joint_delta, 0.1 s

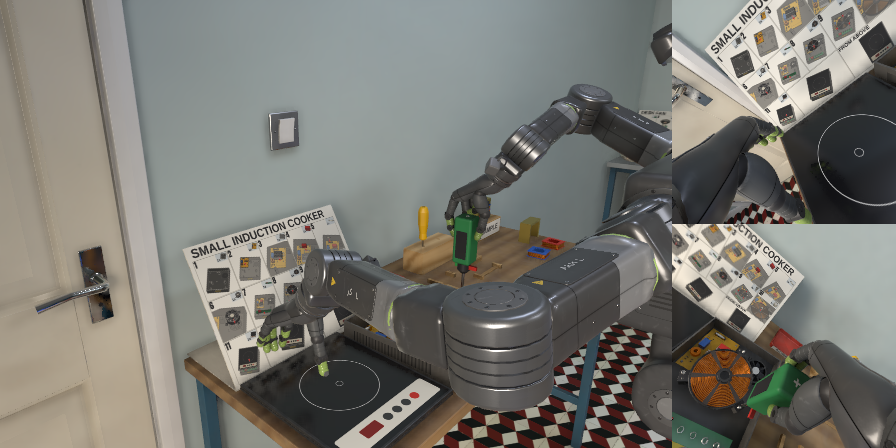R joints 115 19 -99 117 71 -80 98, 413 20 254, -1 3 -100, 100 7 -1, 36, tips 15 20 124, 23 71 125, 6 71 125, -10 42 56, -22 42 51. L joints 54 88 -60 104 72 -47 23, 453 471 134, 0 0 -100, -100 -1 0, 96, tips 15 12 123, 21 -106 124, 4 -106 125, -13 -107 122, -28 -104 102. Torso joints 284. Base. Camera -135 940 627, 69 -65 -32, -69 -72 -2

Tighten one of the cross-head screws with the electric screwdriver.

R495499497500493502503485t504535489i498482496m500483494r500500500l501500500 L500500500500500500500500
